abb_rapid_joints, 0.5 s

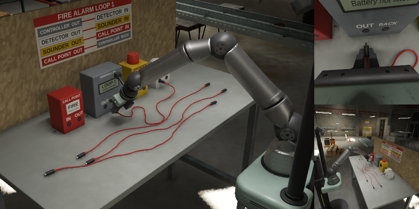R joints -14 40 11 85 -47 27 58, 721 220 49, 60 0 -80, 0 -100 0, 12. Torso joints 460. Camera -378 1215 857, 58 -67 -47, -76 -66 0
MoveAbsJ [-14.3,40.1,11.5,84.9,-47.1,27.5,58.0], vmax, fine, tool0;
g_MoveTo 12.1;
Set_torso [460.5];

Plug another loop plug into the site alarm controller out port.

MoveAbsJ [-10.7,43.8,16.4,77.5,-42.7,33.2,50.1], vmax, fine, tool0;
g_MoveTo 0.1;
